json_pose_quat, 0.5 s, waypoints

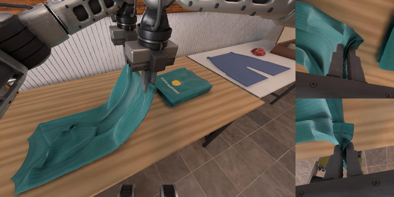R 367 1 1066, 5 9 -99, 42 -90 -6, 8. L 542 82 1065, 5 9 -100, 42 -90 -6, 7. Base. Head 0 45. Camera 122 0 1257, 71 0 -71, 0 -100 0
{"right": {"position": [0.367, 0.001, 1.066], "rotation": [0.039, -0.975, -0.215, -0.035], "gripper": 0.008}, "left": {"position": [0.542, 0.082, 1.065], "rotation": [0.037, -0.975, -0.216, -0.034], "gripper": 0.007}, "base": [0.000, 0.000, 0.000], "head": [0.001, 0.785]}

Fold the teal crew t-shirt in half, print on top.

{"right": {"position": [0.382, -0.035, 1.083], "rotation": [0.014, -0.974, -0.216, -0.069], "gripper": 0.007}, "left": {"position": [0.557, 0.047, 1.082], "rotation": [0.015, -0.974, -0.216, -0.070], "gripper": 0.006}, "base": [-0.001, 0.000, 0.000]}
